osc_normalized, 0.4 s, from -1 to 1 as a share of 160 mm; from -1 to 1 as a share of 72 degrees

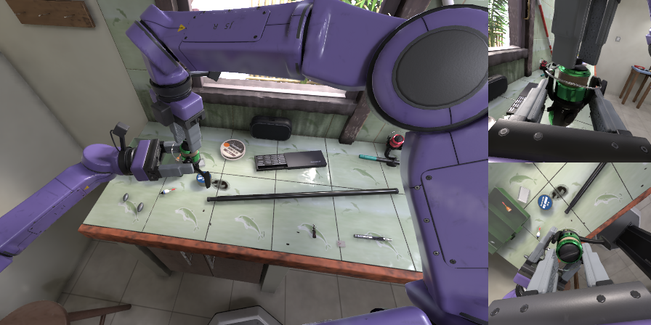R 492 62 310, 0 0 -100, -73 -68 0, 38. L 493 69 254, -7 -100 0, -100 7 1, 62. Base. Head -9 50. Camera 126 -11 657, 63 -10 -77, -15 -99 0

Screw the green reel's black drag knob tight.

[-0.001, 0.001, -0.002, -0.001, -0.003, 0.655, 0.20, 0.000, 0.000, 0.000, 0.000, 0.000, 0.000, -0.10, 0.000, 0.000, 0.000, 0.000, 0.000]
